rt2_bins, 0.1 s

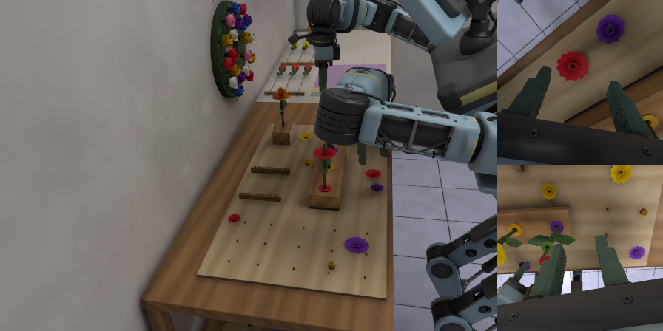R 492 -155 1044, 3 0 -100, 17 -99 0, 35. L 339 -32 883, 0 0 -100, 76 65 0, 64. Base. Camera 331 1062 1545, 28 -80 -53, -96 -26 -10

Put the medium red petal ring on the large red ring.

0 132 123 128 128 129 128 175 128 126 120 129 128 127 107 128 128 128
